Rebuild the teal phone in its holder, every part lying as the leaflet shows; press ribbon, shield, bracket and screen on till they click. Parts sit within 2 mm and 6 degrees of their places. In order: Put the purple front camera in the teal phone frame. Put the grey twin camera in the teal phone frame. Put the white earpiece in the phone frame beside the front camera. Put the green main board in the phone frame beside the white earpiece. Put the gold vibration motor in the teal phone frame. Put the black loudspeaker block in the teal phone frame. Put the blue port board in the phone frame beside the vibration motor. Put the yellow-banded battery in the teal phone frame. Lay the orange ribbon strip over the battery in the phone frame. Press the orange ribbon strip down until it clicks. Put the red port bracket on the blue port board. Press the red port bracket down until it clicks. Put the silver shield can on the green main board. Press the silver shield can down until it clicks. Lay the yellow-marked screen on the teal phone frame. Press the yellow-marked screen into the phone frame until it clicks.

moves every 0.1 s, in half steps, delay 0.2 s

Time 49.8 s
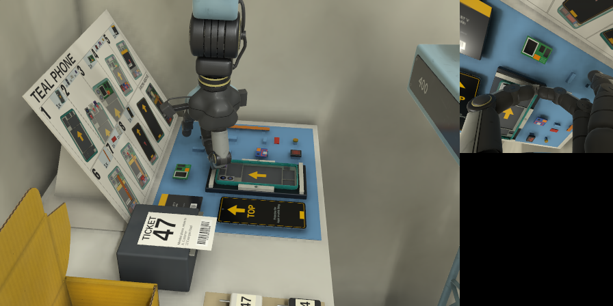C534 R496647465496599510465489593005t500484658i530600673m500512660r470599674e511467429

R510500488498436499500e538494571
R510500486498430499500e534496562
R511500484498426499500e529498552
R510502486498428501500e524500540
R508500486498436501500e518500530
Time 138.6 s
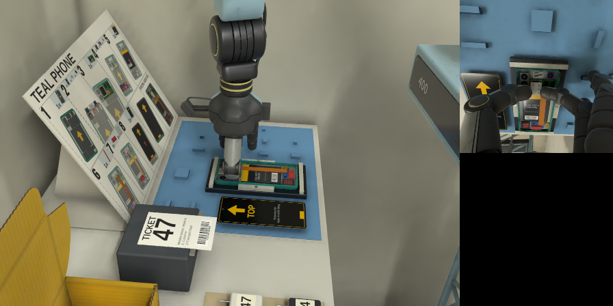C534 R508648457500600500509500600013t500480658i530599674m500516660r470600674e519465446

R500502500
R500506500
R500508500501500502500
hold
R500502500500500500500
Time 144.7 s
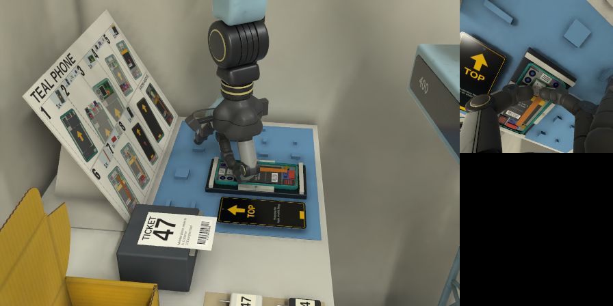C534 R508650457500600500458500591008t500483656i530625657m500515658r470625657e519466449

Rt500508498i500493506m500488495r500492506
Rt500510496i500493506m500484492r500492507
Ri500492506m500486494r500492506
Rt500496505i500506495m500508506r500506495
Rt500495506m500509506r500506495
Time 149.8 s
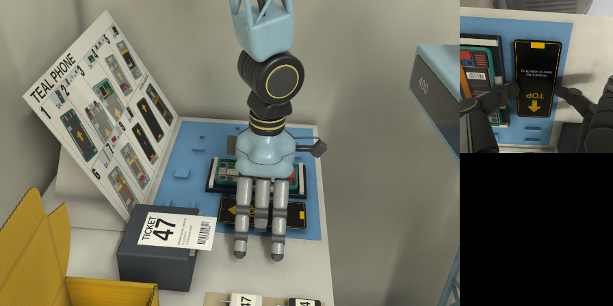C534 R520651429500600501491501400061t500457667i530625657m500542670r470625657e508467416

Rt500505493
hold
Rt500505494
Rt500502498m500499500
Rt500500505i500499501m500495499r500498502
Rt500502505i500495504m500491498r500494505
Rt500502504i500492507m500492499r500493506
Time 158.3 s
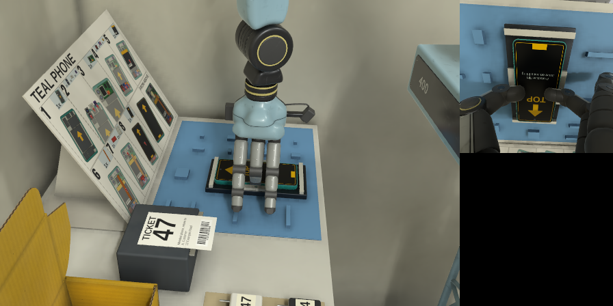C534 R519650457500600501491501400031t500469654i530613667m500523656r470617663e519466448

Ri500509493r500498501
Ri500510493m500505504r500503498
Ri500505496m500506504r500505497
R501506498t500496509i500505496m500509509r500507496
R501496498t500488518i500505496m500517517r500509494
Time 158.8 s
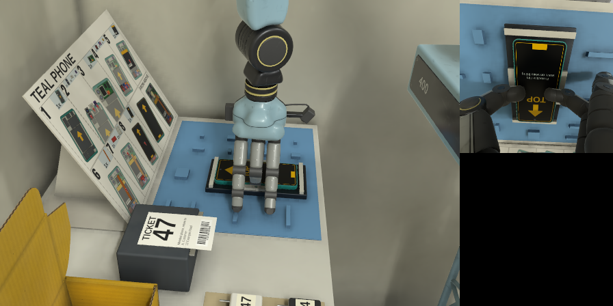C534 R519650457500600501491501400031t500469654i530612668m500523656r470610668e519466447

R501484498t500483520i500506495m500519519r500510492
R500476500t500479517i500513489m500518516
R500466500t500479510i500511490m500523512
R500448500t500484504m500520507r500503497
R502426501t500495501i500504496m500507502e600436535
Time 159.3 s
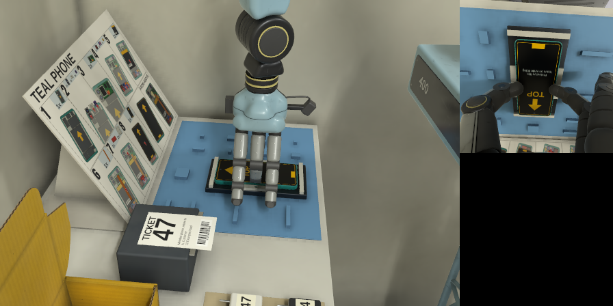C534 R519645457500600501491501400054t500460671i530616664m500537673r470622659e524461449

R501416502t500502499i500503497m500498499r500504497e607434525
R498420501i500503497m500494498e601442517
R498428499r500503497e590452511
R500444500i500503497r500501499e569466505
R500460500i500503497
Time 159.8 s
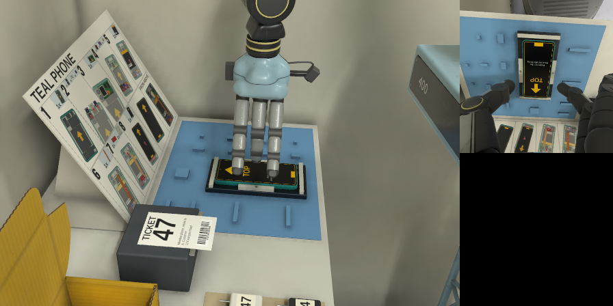C534 R519627457500600501491501400078t500448676i530620661m500550679r470624658e548446454

R498478499i500503497
R500490500i500503497
Ri500503497
Ri500503497
R500500500
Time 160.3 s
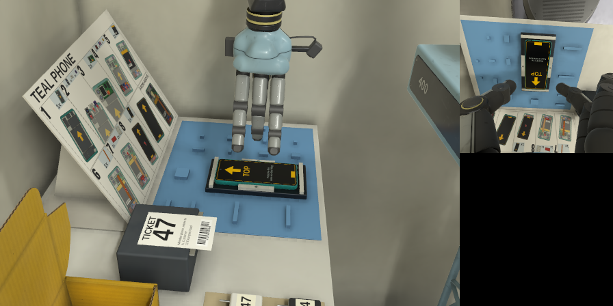C534 R519617457500600500491500400076t500449676i530618663m500548678r470625657e559440454

hold
hold
Ri500506495
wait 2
Ri500505496
Ri500505496
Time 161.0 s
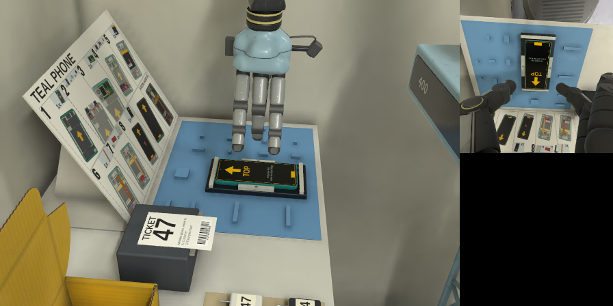C534 R519617457500600500491500400076t500449676i530618663m500548678r470625657e559440454

Ri500505496
Ri500504496
Ri500503497
hold
hold
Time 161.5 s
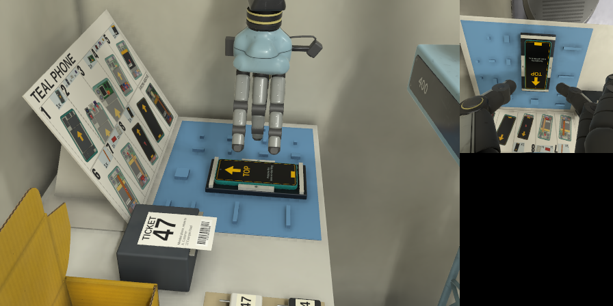C534 R519617457500600500491500400076t500449676i530623659m500548678r470625657e559440454

hold
hold
hold
hold
hold
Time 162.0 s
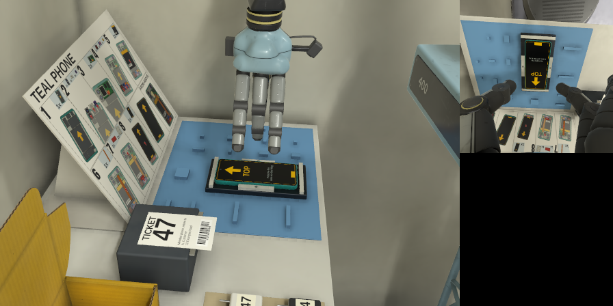C534 R519617457500600500491500400076t500449676i530624657m500548678r470625657e559440454

done
